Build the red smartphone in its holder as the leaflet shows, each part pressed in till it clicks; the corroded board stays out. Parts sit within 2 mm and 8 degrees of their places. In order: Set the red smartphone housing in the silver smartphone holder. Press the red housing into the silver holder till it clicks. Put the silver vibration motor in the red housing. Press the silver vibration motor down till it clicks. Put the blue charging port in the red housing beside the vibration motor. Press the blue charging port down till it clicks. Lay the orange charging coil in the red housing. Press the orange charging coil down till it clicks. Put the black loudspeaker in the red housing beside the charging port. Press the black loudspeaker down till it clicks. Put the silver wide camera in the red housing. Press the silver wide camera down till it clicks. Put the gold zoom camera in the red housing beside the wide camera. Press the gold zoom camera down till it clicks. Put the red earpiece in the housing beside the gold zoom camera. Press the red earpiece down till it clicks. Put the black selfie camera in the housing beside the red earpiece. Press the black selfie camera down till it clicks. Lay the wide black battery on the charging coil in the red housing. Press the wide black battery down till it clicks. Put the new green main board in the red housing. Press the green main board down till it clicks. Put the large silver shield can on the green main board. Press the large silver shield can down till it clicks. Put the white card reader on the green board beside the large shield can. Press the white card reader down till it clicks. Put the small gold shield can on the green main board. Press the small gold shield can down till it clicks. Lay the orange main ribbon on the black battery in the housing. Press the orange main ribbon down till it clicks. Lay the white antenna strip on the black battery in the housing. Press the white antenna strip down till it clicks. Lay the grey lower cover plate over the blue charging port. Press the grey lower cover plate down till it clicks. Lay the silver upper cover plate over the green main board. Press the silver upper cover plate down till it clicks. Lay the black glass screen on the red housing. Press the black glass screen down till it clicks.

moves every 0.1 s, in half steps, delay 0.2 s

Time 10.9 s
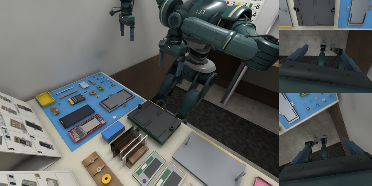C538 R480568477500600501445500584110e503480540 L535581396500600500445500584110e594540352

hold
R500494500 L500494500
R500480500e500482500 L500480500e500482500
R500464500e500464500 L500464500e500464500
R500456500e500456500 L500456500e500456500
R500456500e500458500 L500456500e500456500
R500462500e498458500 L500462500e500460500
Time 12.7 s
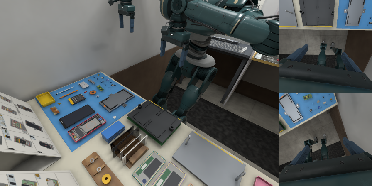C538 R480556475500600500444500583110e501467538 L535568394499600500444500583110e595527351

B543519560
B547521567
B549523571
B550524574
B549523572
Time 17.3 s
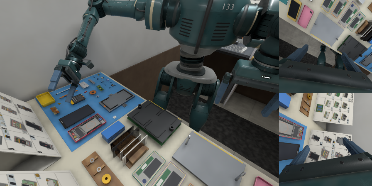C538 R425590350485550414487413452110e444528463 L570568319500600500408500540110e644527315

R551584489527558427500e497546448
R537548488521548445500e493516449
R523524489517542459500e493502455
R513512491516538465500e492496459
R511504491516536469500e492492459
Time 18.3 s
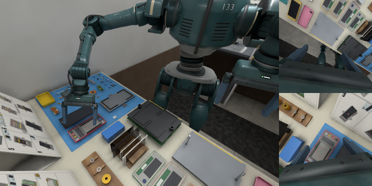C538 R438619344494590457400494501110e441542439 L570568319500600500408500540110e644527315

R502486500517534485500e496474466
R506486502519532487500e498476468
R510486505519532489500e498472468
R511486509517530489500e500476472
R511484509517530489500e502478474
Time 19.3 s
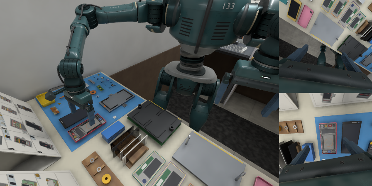C538 R441611347499599490419505558110e440529423 L570568319500600500408500540110e644527315

R506490506508512498500e501488488
R502492504506508498500
R502496502504506498500
hold
hold
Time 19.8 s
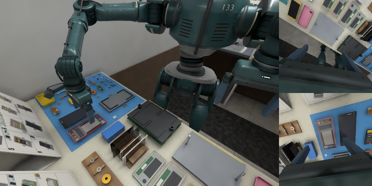C538 R443608349500600499427500569110e441525419 L570568319500600500408500540110e644527315

hold
hold
R494536506500500500476
R488570507
R490584505
R496576502500498502500
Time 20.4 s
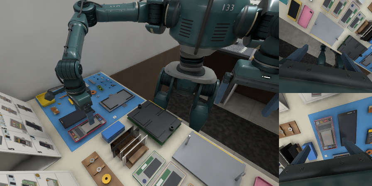C538 R442613350500600500428500570101e441526418 L570568319500600500408500540110e644527315

R500548500
hold
hold
hold
hold
R500512502
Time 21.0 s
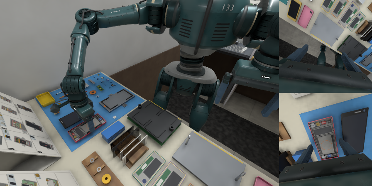C538 R441626350499600500428499569086e442533415 L570568319500600500408500540110e644527315

R502524502e505504490
R502522502
R500512500
R500508500
hold
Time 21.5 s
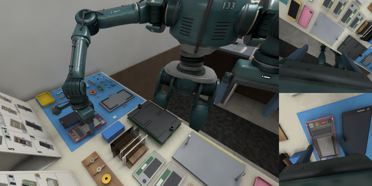C538 R441630350499600500428499569086e443534414 L570568319500600500408500540110e644527315

hold
R500500500500500500496
hold
R500500500500500500496
R500500500500500500496
R500500500500500500496
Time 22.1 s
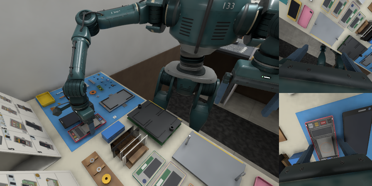C538 R441631350499600500428499569082e443534413 L570568319500600500408500540110e644527315

R500500500500500500496
R500500500500500500496
hold
R500500500500500500496
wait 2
R500488500
R504474504
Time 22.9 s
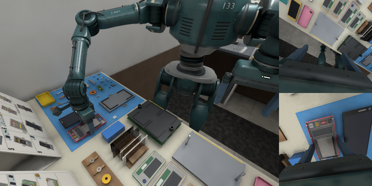C538 R441631350499600500428499569075e443534413 L570568319500600500408500540110e644527315

R515464523
R529462550
R543472577
R554486594
R562496604
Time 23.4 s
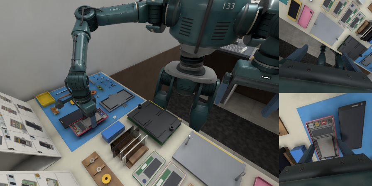C538 R445624356499600500428499569075e441530421 L570568319500600500408500540110e644527315

R564502604
R562504604
R560504600
R553510587
R542516569
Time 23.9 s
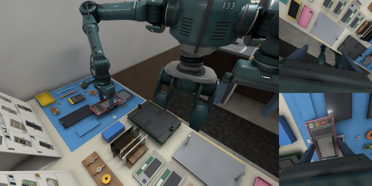C538 R461622383499600500428500569075e440529445 L570568319500600500408500540110e644527315

R525518544502500500500
R511518521
R506512506
hold
hold
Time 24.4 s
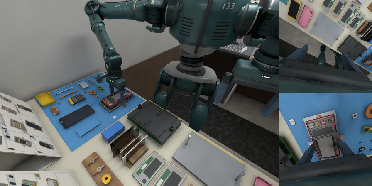C538 R470626399499600500428499569075e441529455 L570568319500600500408500540110e644527315

hold
R498508500
R498514500
R500512500
hold
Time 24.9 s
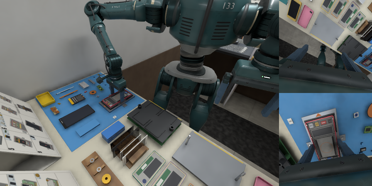C538 R470627399499600500428499569075e441530454 L570568319500600500408500540110e644527315

R500502500
R500500500500500500510
R500500500500500500505
hold
hold
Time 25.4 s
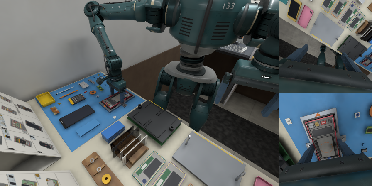C538 R470628399499600501428499569080e441530453 L570568319500600500408500540110e644527315

hold
hold
R500494500
R500488500
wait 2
R500500500
R500500500500500500460
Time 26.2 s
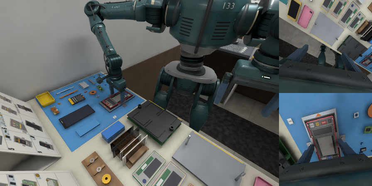C538 R470627399499600500428499569080e441530454 L570568319500600500408500540110e644527315

R500500500500500500460
R500500500500500500460
R500500500500500500460
R500500500500500500460
hold
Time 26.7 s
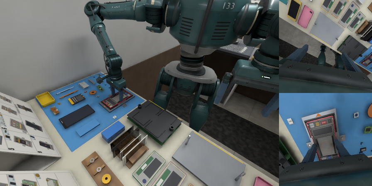C538 R470627399499600500428499569055e441530454 L570568319500600500408500540110e644527315

hold
hold
hold
hold
hold
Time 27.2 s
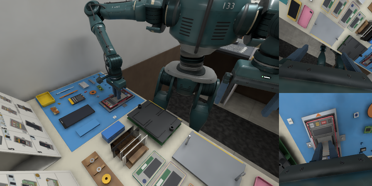C538 R470627399499600500428499569020e441530454 L570568319500600500408500540110e644527315

R500506500
R500514500
R500514500
R500510500
R500512500
R500520500
R500528500
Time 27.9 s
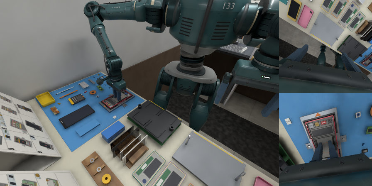C538 R470629399499600500428499569019e441530453 L570568319500600500408500540110e644527315

R500532502
R500532500
hold
hold
R500506500
R500482502
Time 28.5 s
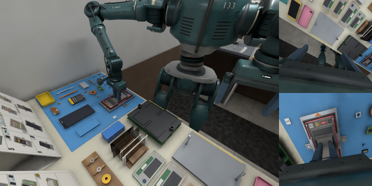C538 R470629399499600500428499569019e441531452 L571568320499600500408500540110e644527315

R500468502
R497466510500502500510
R482474529
R467482554e527484580
R455490577e544482599
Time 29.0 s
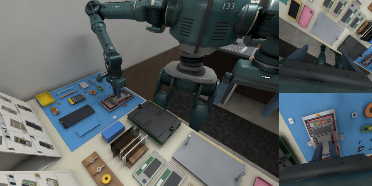C538 R470624400499600501428499569025e442529457 L570568319500600500408500540110e644527315

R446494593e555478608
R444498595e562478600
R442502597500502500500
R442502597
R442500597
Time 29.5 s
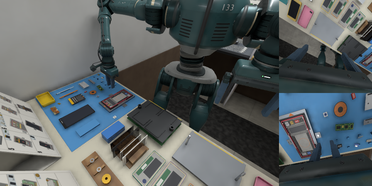C538 R457621421500600501428499570030e454524482 L570568319499600500408500540110e644527315

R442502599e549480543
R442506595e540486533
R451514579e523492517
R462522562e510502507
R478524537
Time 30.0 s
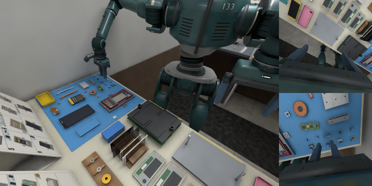C538 R441622447500600500429500571030e469517496 L570568319499600500408500540110e644527315

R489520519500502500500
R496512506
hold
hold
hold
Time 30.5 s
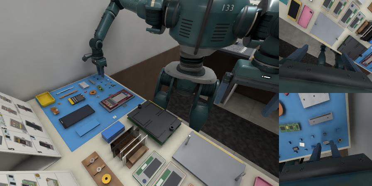C538 R436627457500600501430500571030e469518497 L570568319500600500408500540110e644527315

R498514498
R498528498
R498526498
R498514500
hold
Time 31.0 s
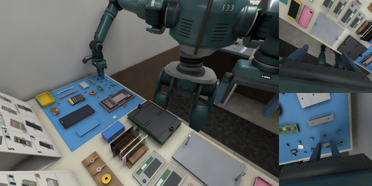C538 R435631456500600501430500571030e467519495 L570568319500600500408500540110e644527315

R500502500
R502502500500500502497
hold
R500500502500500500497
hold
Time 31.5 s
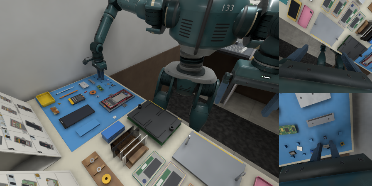C538 R435632456499600501430499571027e466520494 L570568319500600500408500540110e644527315

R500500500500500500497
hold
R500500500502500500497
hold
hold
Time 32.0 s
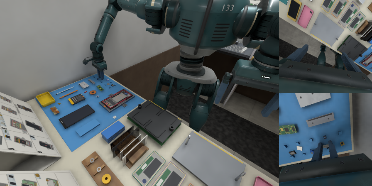C538 R435632456499600501430499571020e466520494 L570568319500600500408500540110e644527315

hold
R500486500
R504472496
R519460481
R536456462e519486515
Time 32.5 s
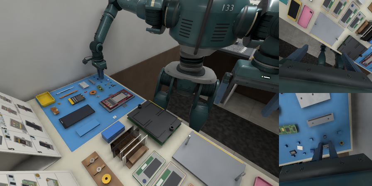C538 R435630456499600501430499571019e466519495 L570568319500600500408500540110e644528315

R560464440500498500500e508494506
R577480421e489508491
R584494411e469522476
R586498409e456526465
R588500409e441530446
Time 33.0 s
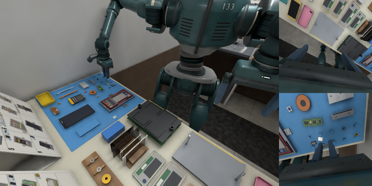C538 R450622441499600501429498570019e468517496 L570568319500600500408500540110e644527315

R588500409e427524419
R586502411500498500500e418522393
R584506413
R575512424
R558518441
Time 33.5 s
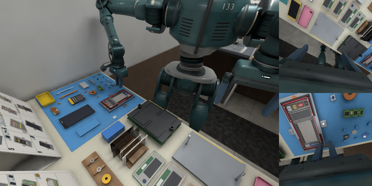C538 R474622417499600501428498569019e451525478 L570568319500600500408500540110e644527315

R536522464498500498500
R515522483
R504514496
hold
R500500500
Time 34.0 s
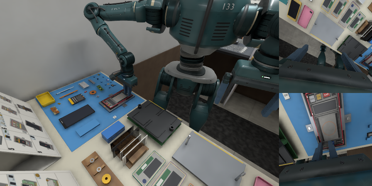C538 R485627406499600501428499569019e441532452 L570568319500600500408500540110e644527315

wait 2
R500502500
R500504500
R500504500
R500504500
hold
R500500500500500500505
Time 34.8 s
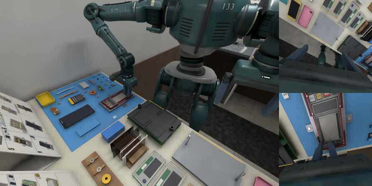C538 R485627406499600500428499569019e441532451 L570568319500600500408500540110e644527315

hold
hold
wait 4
R500498500
R502498502
R502498504
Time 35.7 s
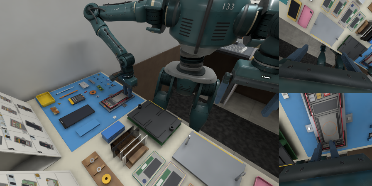C538 R485628406499600500428499569024e441532451 L570568319500600500408500540110e644527315

R502500508
R502500508
hold
hold
R498500500500500500476
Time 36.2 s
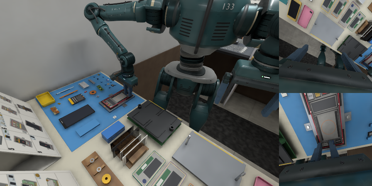C538 R485627407499600500428499569024e441532452 L570568319500600500408500540110e644527315

hold
hold
hold
hold
hold
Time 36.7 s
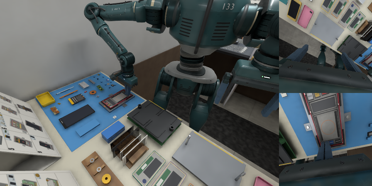C538 R485627407499600500428499569000e441532453 L570568319500600500408500540110e644527315

hold
R502502500
R502504500
R500506500
R498508500
R498512500
R500520500
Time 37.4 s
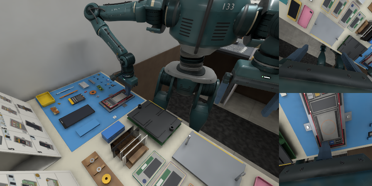C538 R485628407499600500428499569000e441532452 L570568319500600500408500540110e644527315

R498524500
R498530500
hold
hold
R498508500
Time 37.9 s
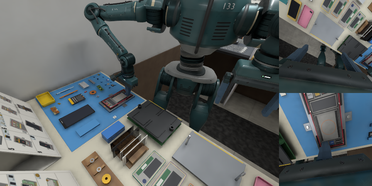C538 R485628407499600500428499569000e441532452 L571568320499600500408500540110e644527315

R498488502500498498500
R498476502500490498500
R496470508502478498525
R478476527504460498500
R459482550506444496500
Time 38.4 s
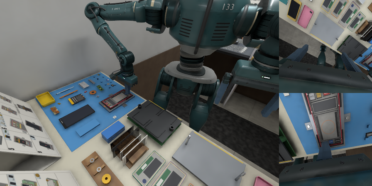C538 R485625407500600501424499566000e441531454 L570568319500600500408500540110e644527315

R442490571508438495500
R429494584508436496500
R424498590508436498500
R422500589508434498500
R424502588510434501500
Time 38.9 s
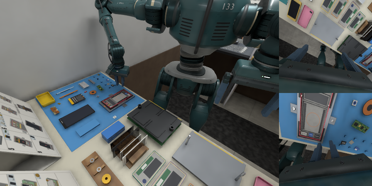C538 R470621424501600508402500519025e450524476 L570568319500600500408500540110e644527315

R425506584510436503500e534468534
R433514574510436503500e523478521
R446520559508438502500e510486507
R468522534506450502500
R485520515506466504500
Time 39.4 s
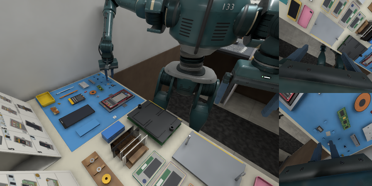C538 R451623446494599515408500460025e461515489 L570568319500600500408500540110e644527315

R496512506
R500504500500496500500
hold
R500500500500500500500
R500502500502500502500
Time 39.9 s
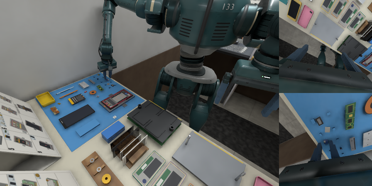C538 R448627449489598516419500442025e460514488 L570568319500600500408500540110e644527315

R498506502512504507500
R498512502521506513500
R496514504525508516500
R496514504523508515500
R498512504515504511500
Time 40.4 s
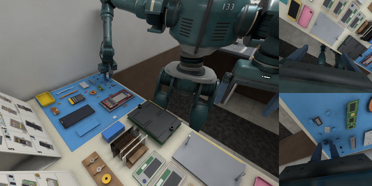C538 R447629450483595526417501444025e456517484 L570568319500600500408500540110e644527315

R500508502
R500506502
hold
hold
R500500500500500500497
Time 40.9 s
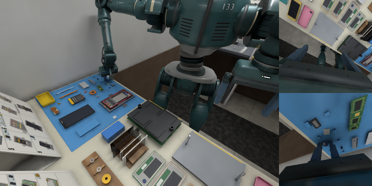C538 R447631451478591535416500446025e451521477 L570568319500600500408500540110e644527315

hold
R500500500500500500497
R500500500500500500497
R500500500500500500497
R500500500500500500497
R500500500500500500497
